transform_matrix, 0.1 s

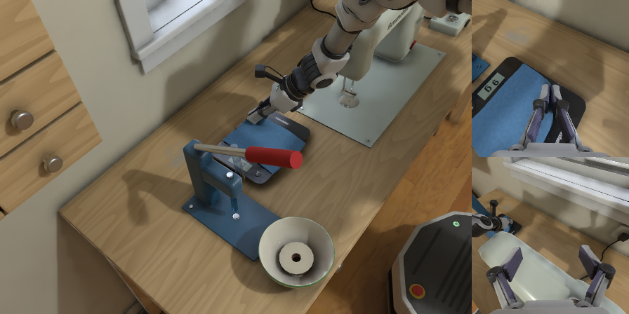R 636 -115 308, 67 47 -57, 59 -80 3, 96. L 720 259 51, 58 38 -72, 52 -85 -4, 4. Camera 233 822 818, 45 -44 -78, -76 -64 -8
right matrix: 0.444 0.593 0.672 0.636 0.362 -0.805 0.470 -0.115 0.820 0.035 -0.572 0.308; gripper: 0.096
left matrix: 0.626 0.517 0.583 0.720 0.348 -0.855 0.384 0.259 0.698 -0.037 -0.715 0.051; gripper: 0.004

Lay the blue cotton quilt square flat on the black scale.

right matrix: 0.443 0.593 0.673 0.636 0.362 -0.805 0.471 -0.115 0.820 0.035 -0.571 0.308
left matrix: 0.655 0.418 0.629 0.726 0.296 -0.909 0.294 0.244 0.695 -0.007 -0.719 0.044; gripper: 0.003
